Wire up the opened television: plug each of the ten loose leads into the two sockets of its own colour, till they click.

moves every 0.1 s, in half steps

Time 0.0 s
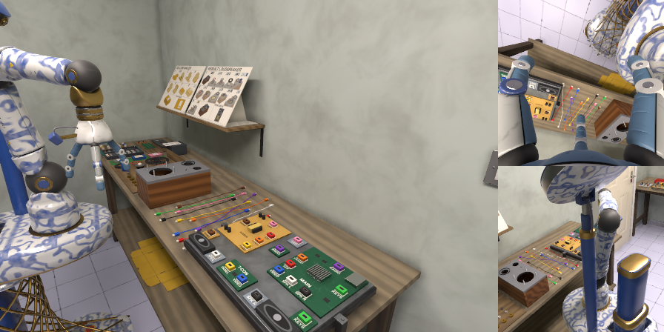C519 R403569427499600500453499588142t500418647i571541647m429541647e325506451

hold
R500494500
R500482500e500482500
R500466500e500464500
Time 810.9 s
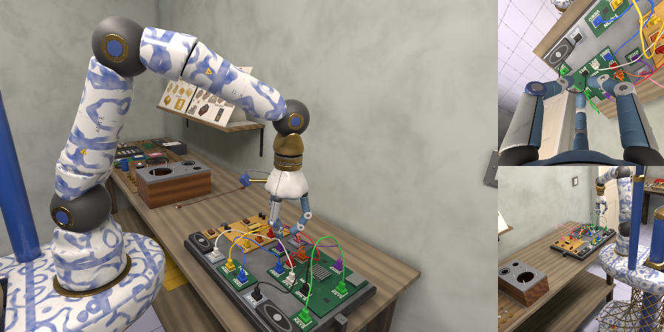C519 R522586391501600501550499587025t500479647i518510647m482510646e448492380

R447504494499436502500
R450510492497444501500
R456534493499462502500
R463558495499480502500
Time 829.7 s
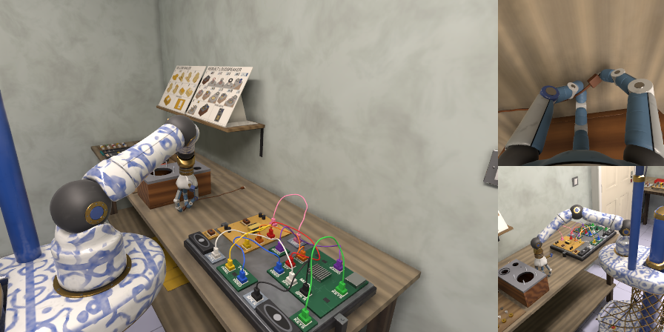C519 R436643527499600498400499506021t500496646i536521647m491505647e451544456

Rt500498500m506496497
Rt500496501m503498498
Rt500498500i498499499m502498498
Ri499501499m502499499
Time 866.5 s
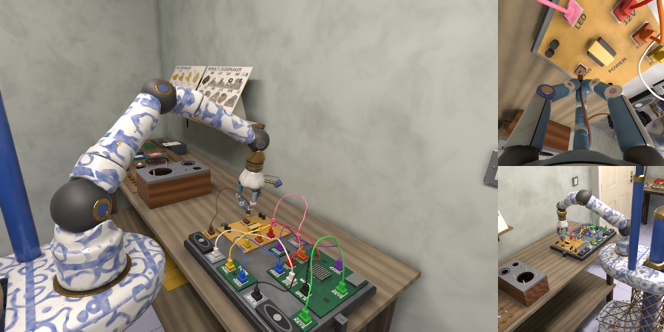C519 R503617476487599511426497433001t500490647i507504646m494504646e442519446

R514510486512552532500
R510512491508540526500
R504514495504526518500
R498512499503512510500
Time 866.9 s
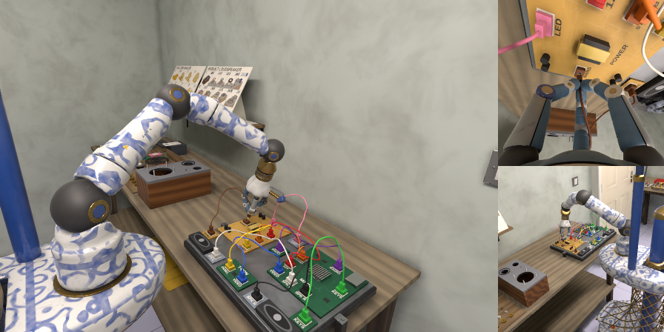C519 R505619475474594522411485457001t500490647i507504646m494504646e452522444

R497510503
hold
hold
hold
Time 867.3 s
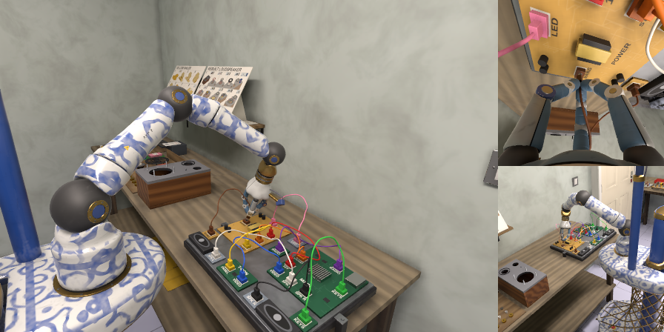C519 R504620475472593523410483459001t500490647i507504646m494504646e452523444

R495502502
R490504503
R490504503
R495504502
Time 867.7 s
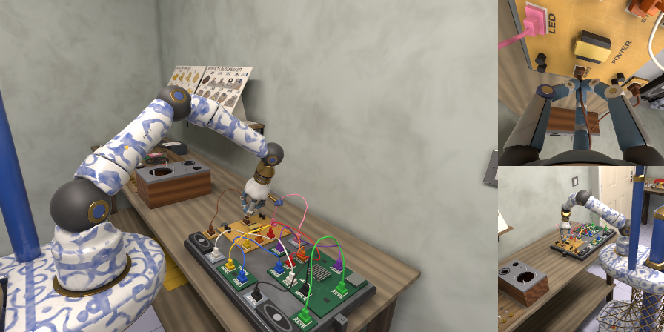C519 R503621476472593523410484459001t500490647i507504646m494504646e451523444

R497504503
hold
R499502502
R500502500
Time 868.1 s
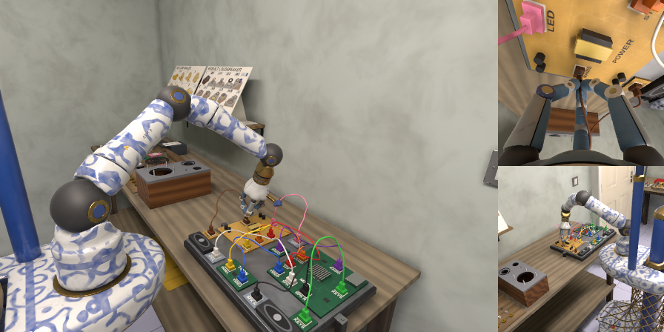C519 R502622476472593523410483459001t500490647i507504646m494504646e451523444

R500502500
R500502500500504500500
R499500497500522500500
R498500495500540500500
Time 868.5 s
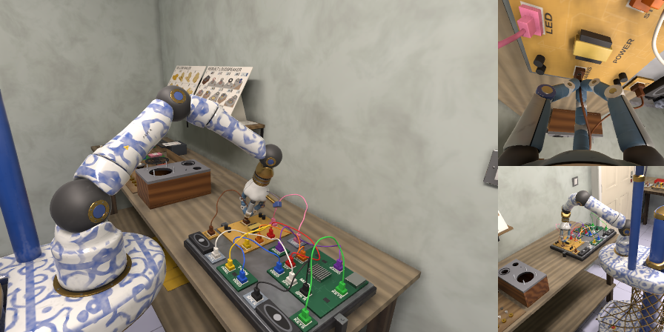C519 R502622476474593525407483466001t500490647i507504646m494504646e450522444

R496500494500546500500
R498500495500548500500
R497500497500548500500
R497498497500546500500
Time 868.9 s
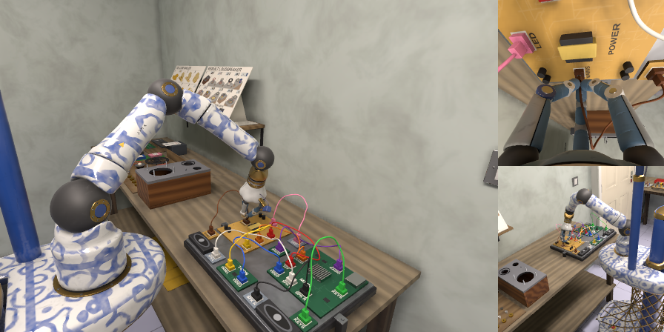C519 R502622475485593533401483501001t500490647i507504646m494504646e445518443

R497498497500536500500
R496500501500524500500
R498502499
R500504500498502499500
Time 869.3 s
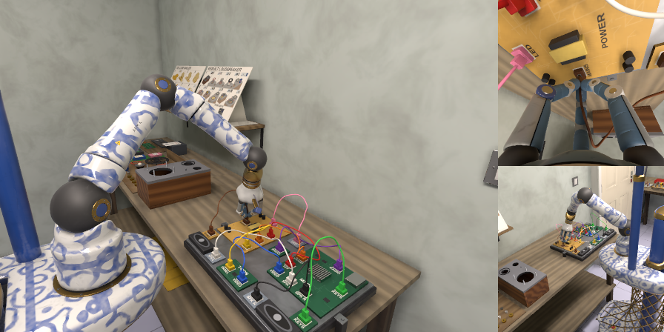C519 R501622475491593535403483520001t500490647i507504646m494504646e442516443

R500504506487498495500
R496502511477496494500m501498498
R495502515473496492500m502497498
R497500514472496490500
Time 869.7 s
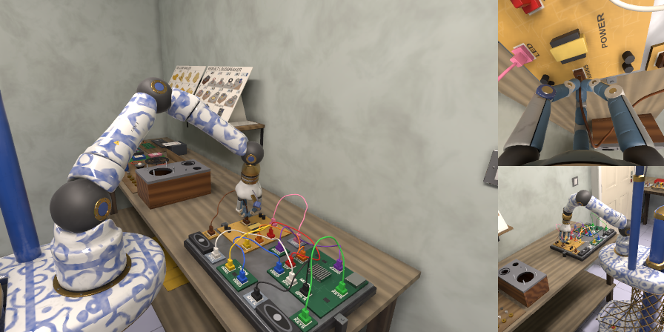C519 R501623476494597524403489520001t500490647i507504646m494504645e437519448

R495500513469494491500t500504499
R495502515469494491500t500503499m502498499
R495504513471494492500m502499500
R495504513475496493500t500505498m502498500
